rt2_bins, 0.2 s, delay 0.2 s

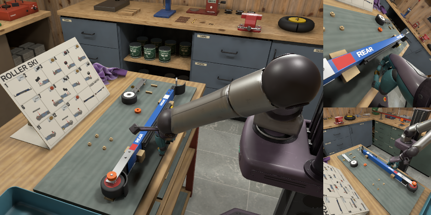R 417 96 10, 0 0 -100, 42 -91 0, 4, tips 18 32 106, 18 60 107, 7 43 68, -10 40 61, -21 40 55. Base. Camera 176 784 676, 27 -79 -55, -94 -33 1

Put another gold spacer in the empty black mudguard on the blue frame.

0 129 123 149 128 128 133 255 128 128 128 128 128 128 128 128 127 128 128 128 128 128 127 128 128 128
